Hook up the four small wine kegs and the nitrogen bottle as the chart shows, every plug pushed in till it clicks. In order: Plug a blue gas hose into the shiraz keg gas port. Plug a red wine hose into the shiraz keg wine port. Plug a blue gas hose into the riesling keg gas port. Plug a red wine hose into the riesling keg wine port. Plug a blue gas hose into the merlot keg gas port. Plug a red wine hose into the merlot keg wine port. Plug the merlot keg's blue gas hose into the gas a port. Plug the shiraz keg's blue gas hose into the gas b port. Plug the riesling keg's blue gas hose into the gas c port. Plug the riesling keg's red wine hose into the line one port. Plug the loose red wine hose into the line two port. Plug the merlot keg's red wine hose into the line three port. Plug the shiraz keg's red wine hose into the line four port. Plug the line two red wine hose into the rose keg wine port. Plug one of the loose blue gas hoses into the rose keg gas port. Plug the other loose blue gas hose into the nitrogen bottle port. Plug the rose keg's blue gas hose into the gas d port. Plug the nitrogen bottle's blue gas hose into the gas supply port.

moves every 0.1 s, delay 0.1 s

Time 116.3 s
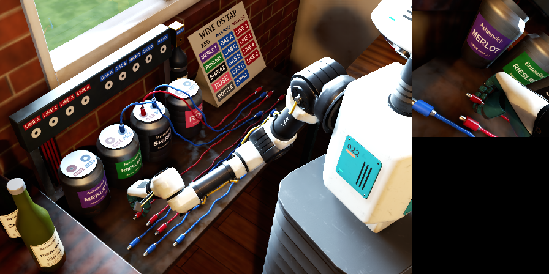C546 R451792453496600495421500561014t515530625i521558626m504559625r487554622l472555609e547725465

R501496499t503524492i499490496m500495498
R501488499t503526490i499487495m500493498r500499500l500499500
R501476499i499486495
R501468499
R501464499m501492497l500499500
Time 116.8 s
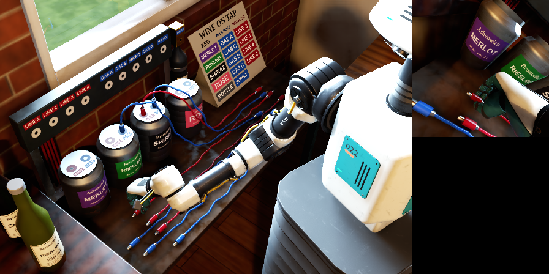C546 R451787453496600495421500561010t515534624i521560625m504559626r487555622l473556609e548723469

R500470499t503525490i499485494r500498499
R500482499
Rt502522492i499486495m500493497
Rt502518494i500488496
Rl500499500
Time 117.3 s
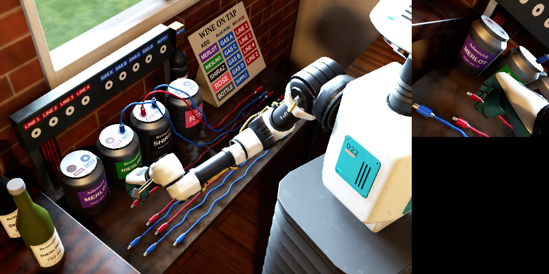C546 R451777453496600495421500561010t515535624i520560626m504559626r487554622l473555609e547721473

R500498499501500500500r500498500
R503491497504498500500
R506483494509497500500
R509474493513495501500
R510470494516494501500t502520493i499487496
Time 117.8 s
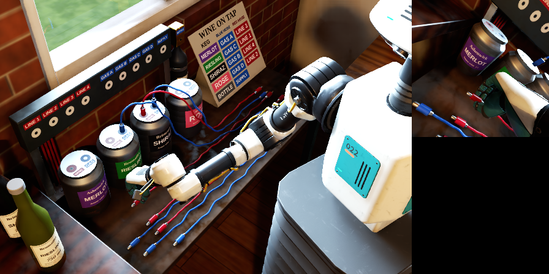C546 R453772452496600505419494558010t515534624i522560626m504558626r487553622l473554609e549723470

R507469498518494500500t502519493i499488496
R503472503519494499500t502521492i499487495m501493497
R497475508519494499500t502524491i498485495m501492497
R494478512518494498500t502522492i498486495m501493497
R490479514518495498500t502519494i499488496
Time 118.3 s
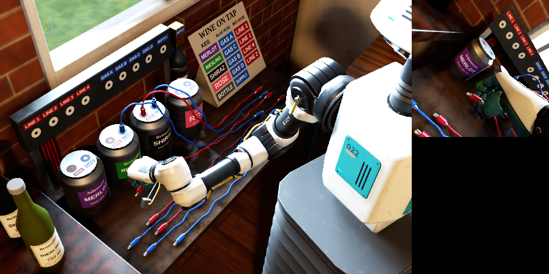C546 R454759455494594532413479545010t515535624i521560626m504559626r487552622l473554609e549725466

R489480515518495498500r501499500l500499500
R488481514519496498500i499487496
R486481514519496497500r500499500
R485481514519496496500
R483481513518496496500
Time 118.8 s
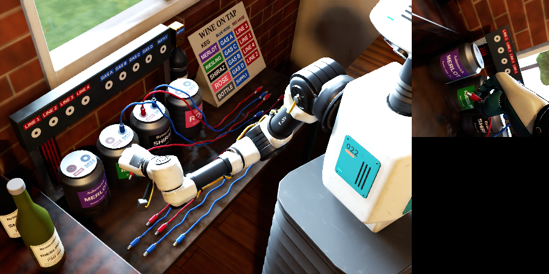C546 R448750464495580560409471530010t515535625i521560626m504559626r488551622l473553609e543724465

R484482512518496495500
R483481511518496494500
R484481511518496493500
R484481511517496493500
R484482512517496493500
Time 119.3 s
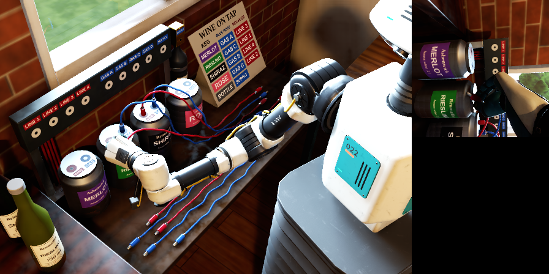C546 R439740471497558581405474515010t515535625i521560626m504559626r487551622l473553609e535722463

R485483512517497493500
R486485514517497492500
R487487515517497491500
R488491515517497491500
R490496515517498491500
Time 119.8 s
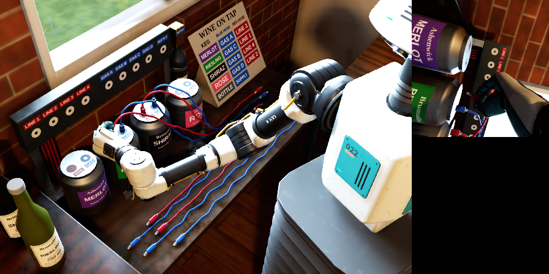C546 R431732480499530596401487503010t516535625i521560627m504559626r487551622l473553609e529720463

R492501513516498490500
R494505512515498490500
R496508508513498491500
R499509504509499494500
R501505501505499496500
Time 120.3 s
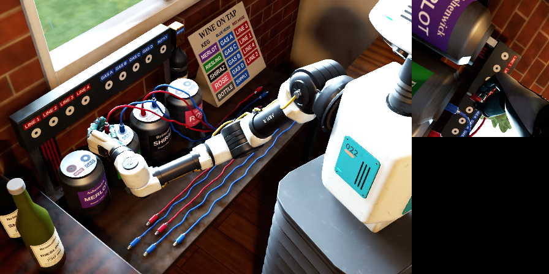C546 R428734485499508600400501499010t516535625i521560627m504558626r487551622l473553609e527720461

Rt501522492i499485495m500492497r500499500
Rt501525490i499483493m500491496
Rt500520493i500486495m500493497
hold
hold
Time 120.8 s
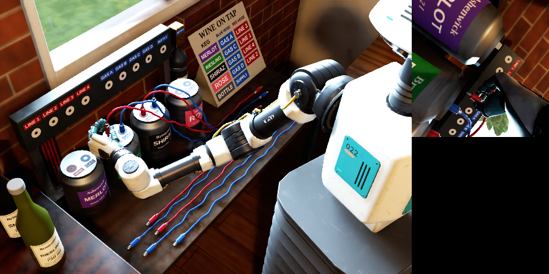C546 R428735486499505600400503498009t516535625i521560626m504558626r487550622l473553609e527720462

Rt501522492i498485495m501492497
Rt501523491
Rt501524491i498484494
Rt501519493i499486495m500493497
R501499499500498500500t501521492i500485494
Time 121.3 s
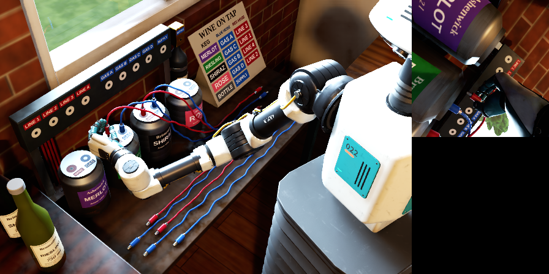C546 R428735486499505600400503498009t516535625i521560627m504558626r487550622l473553609e528720462

R502499500501492500500t501524491i500483494m501492496
R504500500502487500500t500520493i499486495m501493497
R505500500502483500500t500519493
R505500499501482500500t500520493
R504500500501482500500
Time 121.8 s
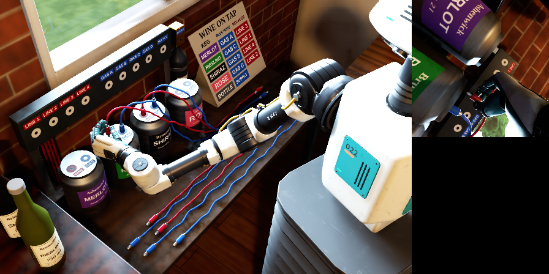C546 R429736486480504598402503480009t516535625i521560627m504558626r487550622l473553609e536718473

R504500500501483500500
R504501500502483500500
R504500500502483500500
R504501500501482500500t500521492i499485495
R503501500501484500500t501524490i499483494m501492496
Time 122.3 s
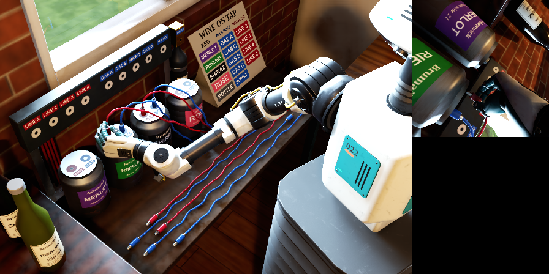C546 R430736486452501588412504452009t516535625i521560627m503558626r487550622l473553609e542708489

R502504500501491499500t501526489i499482493m501491496
R500505499t501526489
R500505498500500500500t502527489i500481493m501490496l500499500
R500505498t502524491i500483494m501491496
R500505499t501520493i499485495m501492497r500499500
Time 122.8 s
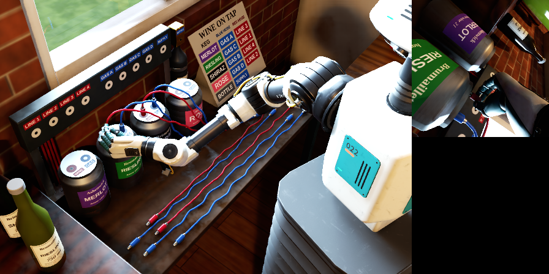C546 R430739486442501582419504442009t516535625i522560627m504558626r487550622l472552609e543705492

R500504500l500499500
R500503499t501521492
Rt501524491i499483494m500491496
R500501499t502526489i499482493m500490495
Rt502528488i499481492m501490495
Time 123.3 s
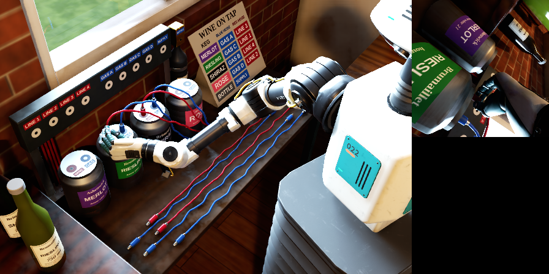C546 R430741486442501582418504442009t516535625i521560627m503557627r487550622l472551609e543706491

Rt503529488i499480492
R501503500499500501500t504538480i498475489m502487493
R501507500498500503500t505540479
R502510500497500504500i496474489m501486493
R502511500496500504500
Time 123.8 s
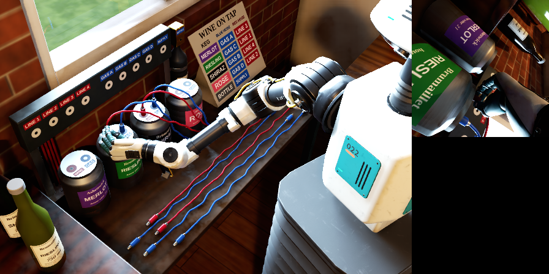C546 R430742485442500581419499442008t515536624i524559627m504558627r487551623l472551609e543708489

R502512501496500503500
R502512501497500502500
R502512501t506540479m501484493r501496499l500499500
hold
R502508501499501498500
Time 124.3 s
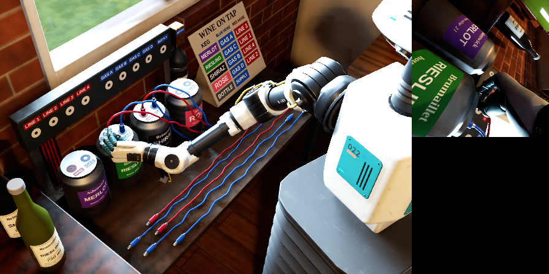C546 R430743486442499581419493442008t514536624i524559627m503558627r487551623l472551609e543709488

hold
hold
R501502500499500499500t506538481i496475489m502485493r501497498
R500497499500500500500t504526489i497484493m501492495r500502499l499505500
R501496498t502504498i499500498m500501497r500511500l499511500
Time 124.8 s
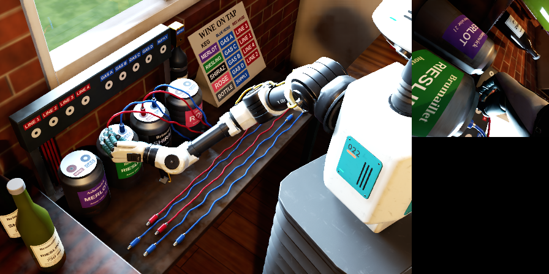C546 R430743486442499581419492442008t514536624i522559627m504558627r487552623l472551609e543709488

R503495495t501492500i500508500m500507498r501513499l500518500
R507494488i499506499m501507499r501513499l501512500
R512494481t500491500i499504499r501506499l501507500
R517493476t500497500i499500499m500502500r500502500
R518491474499501501500
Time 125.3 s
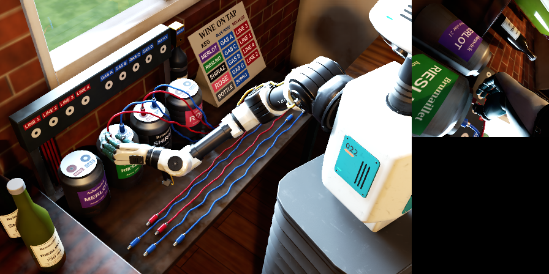C546 R434741480442499581419492442024t515527624i521566625m504566625r488566622l472568610e547710488

R516493475493503501500m500499500
R512497479486504502500t500501500
R509501482483505502500
R509504484482506502500
R508506484481506502500
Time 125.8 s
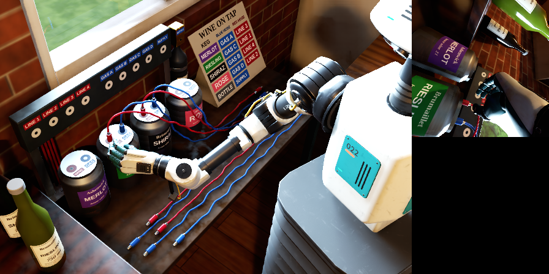C546 R441742469449518584415477453022t515528624i521565625m504565625r488566622l472568610e552717481

R507507485481506502500
R507507486482506502500
R507508487482506501500
R507508487482507501500
R507508486482507500500
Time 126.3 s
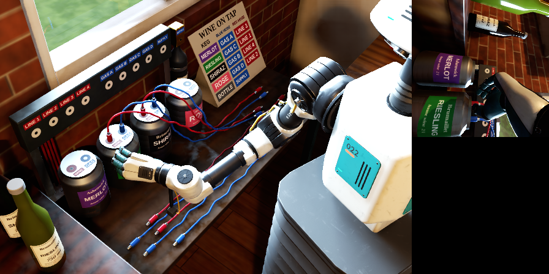C546 R445747463456541580412463470022t515528624i521565625m504565625r488566622l472568610e555722473

R507508485482507500500
R506507485482507500500
R506508485482508500500
R505508484482508500500
R505509484482508500500
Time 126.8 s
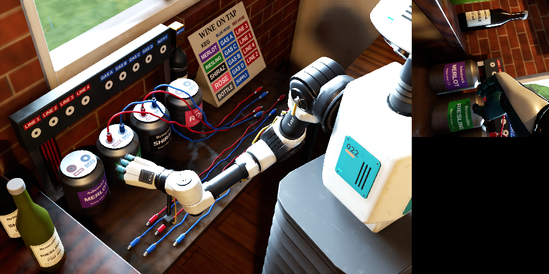C546 R448752456466565568410457495022t515528624i521565625m504565625r488566622l472568610e556726464

R504509484482507499500
R504509484482508498500
R503508483482508498500
R503509483483508498500
R502509483483508498500
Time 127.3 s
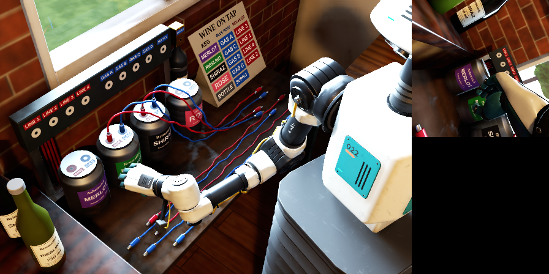C546 R450759446476585546410463522022t515528624i521565625m504565625r488566622l472568610e555729456

R502510484483509497500
R502510483483509497500
R502511483483509497500
R502511483483510496500
R502512484484510496500
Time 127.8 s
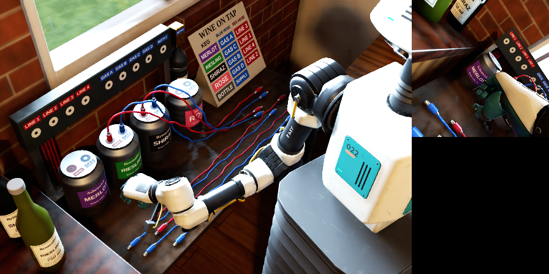C546 R452765437487597522414478546022t515528624i521565625m504565625r488566622l472568610e552730450

R503513485484510496500
R503516487484510496500
R502517488484510497500
R501515492487508497500
R501512495491506498500
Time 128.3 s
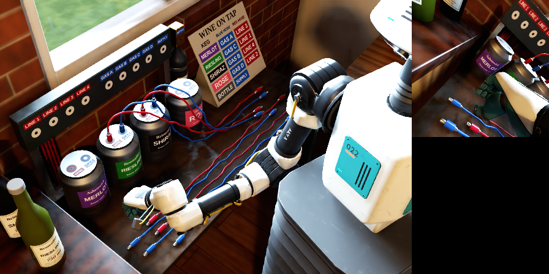C546 R453774431495600498422497562022t515528624i521565625m504565625r488566622l472568610e550730448

R501506498495504499500
hold
hold
hold
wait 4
R497514495500499499500
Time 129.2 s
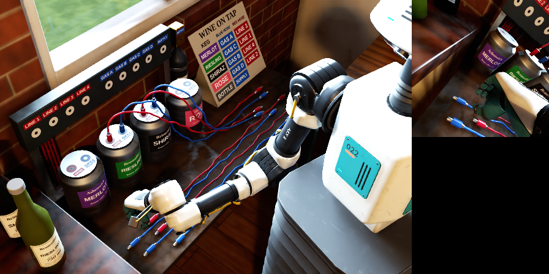C546 R453775431495600495424499564022t515528624i521565625m504565625r488566622l472568610e549730448

R493528490
R492532489
R494525491
R497521495
R500517498
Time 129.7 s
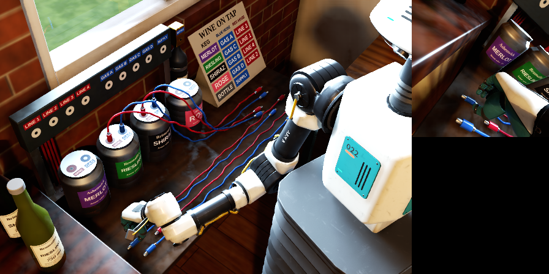C546 R450788427496600495423500564022t515528624i521565625m504565625r488566622l472568610e546731441

R501513500
R501509500
R500504499
hold
hold
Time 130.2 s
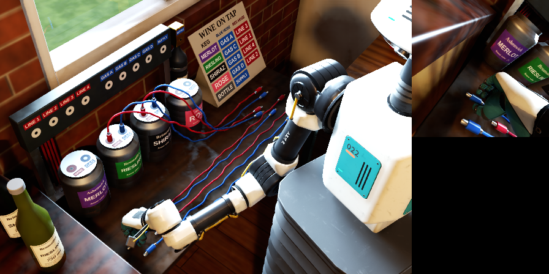C546 R450792427496600495423500564022t515528624i521565625m504564625r488566622l472568610e546731440

Rt500504500i500495500m500496501r500494500l500494500
hold
Rt500505500i500495500r500494500l500494500
Rt500504500i500495500m500496500r500494500l500494500
R502503499500500499500t500499500i500494500m500496500r500494500l500494500
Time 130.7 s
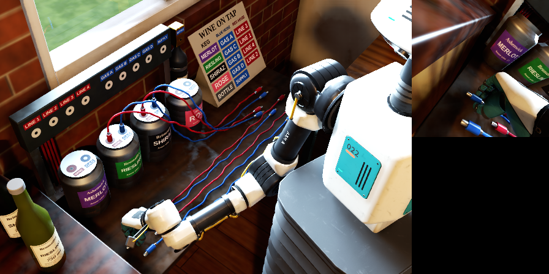C546 R449792427495600495423500564014t515531625i521560626m504561625r488558622l472560610e546731440

R502503499t500499500i500500499m500496501r500494500l500494500
Rt500504499i500497499m500501500r500497499l500498500
Rt501510498i500496499m500501500
Rt501512497i500493498m500500499
Rm500498499
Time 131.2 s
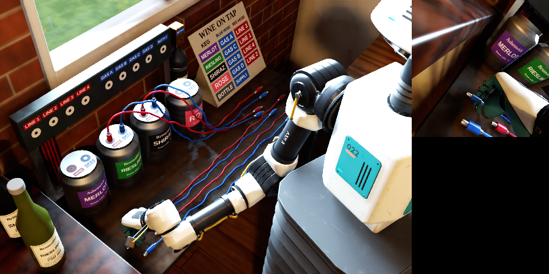C546 R449792427496600495423500563012t515532624i521559626m504560625r488554621l472556610e546731440

Rr500499500l501499500
hold
hold
R502499499t502517495i499489497m500496499
R502494499t503526490i499485494m500494498
R502483499t503527489i499483494m500493498
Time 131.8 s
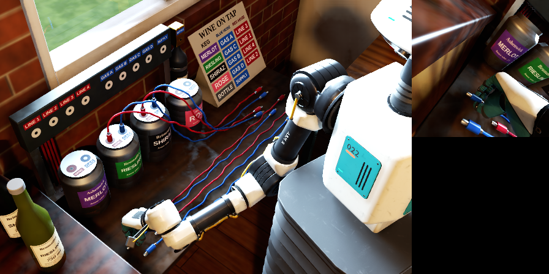C546 R450792427496600495423500564010t515534624i521559626m504559625r487554622l473555610e546731441

R500473499t503527489i499482493m500493497
R500466500r500498500
R501465499t503527489m501492497l500499500
R501475499r500497499
hold
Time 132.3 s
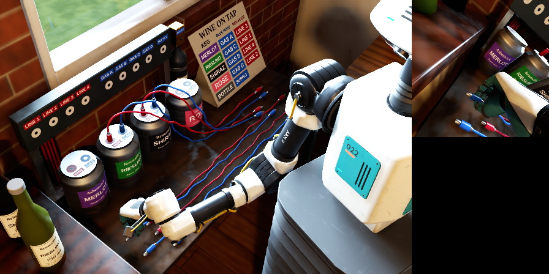C546 R450778427496600495423500564009t515535624i522559626m504559625r487555623l473554610e546731443

Rt503524490i498483494l500499500
Rt502520493i498485495m500494498
Rr501497499
R500495500502499500500
R499488501506498501500r500496499
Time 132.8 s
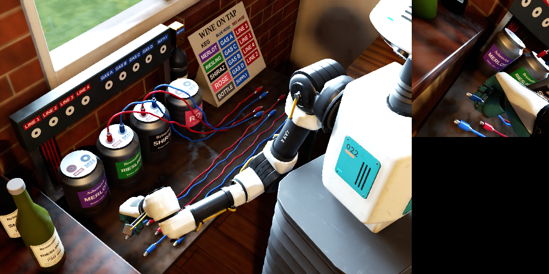C546 R450777427496600497422499563009t515534624i522559627m504558626r487554623l473553610e546731443

R497481503511496501500
R495476506516494502500
R493474510518493502500
R492474512519493501500
R490475514519493500500
